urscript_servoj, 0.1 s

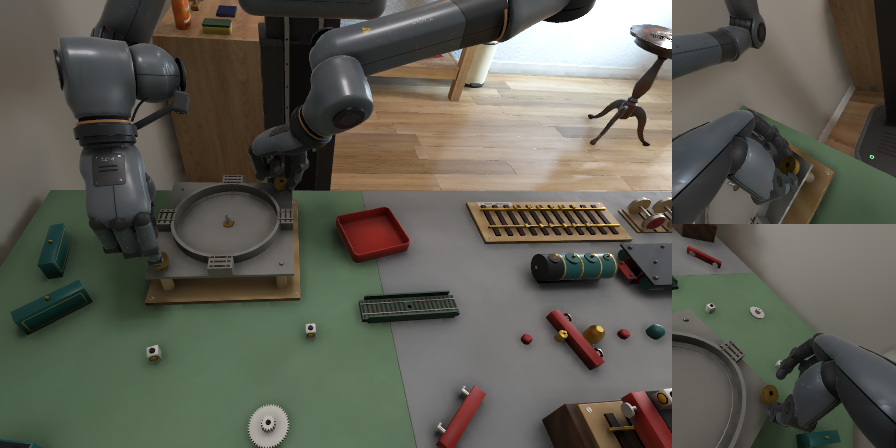R joints 1 34 -11 120 23 -75 21, 532 -272 104, 1 1 -100, 100 10 1, 18, tips 16 22 123, 26 70 125, 6 44 75, -13 40 67. L joints 77 38 -90 112 103 -43 -45, 378 -86 79, 1 0 -100, 51 86 1, 8, tips 16 -30 123, 25 -64 125, 6 -45 64, -13 -42 57. Torso joints 687. Base. Camera 903 -112 510, -68 18 -71, 17 98 9
servoj([0.0257, 0.5857, -0.1915, 2.1016, 0.4012, -1.3165, 0.3605]) # right
rq_move(206) # right
set_thumb([0.016, 0.022, 0.123]) # right
set_index([0.026, 0.070, 0.125]) # right
set_middle([0.006, 0.044, 0.075]) # right
set_ring([-0.013, 0.040, 0.067]) # right
servoj([1.3402, 0.6697, -1.5726, 1.9471, 1.7899, -0.7512, -0.7813]) # left
rq_move(233) # left
set_thumb([0.016, -0.030, 0.123]) # left
set_index([0.025, -0.064, 0.125]) # left
set_middle([0.006, -0.045, 0.064]) # left
set_ring([-0.013, -0.042, 0.057]) # left
set_torso([0.687])
set_base([0.000, 0.000, 0.0000])

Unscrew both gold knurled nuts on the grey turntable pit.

servoj([0.0467, 0.4869, -0.2570, 2.0806, 0.1155, -1.4327, 0.6500]) # right
set_index([0.025, 0.070, 0.125]) # right
set_middle([0.006, 0.044, 0.076]) # right
servoj([1.3661, 0.7488, -1.6934, 2.0806, 1.4014, -0.5474, -0.2113]) # left
rq_move(255) # left
set_thumb([0.019, -0.042, 0.120]) # left
set_index([0.024, -0.049, 0.119]) # left
set_base([0.000, 0.000, 0.0002])
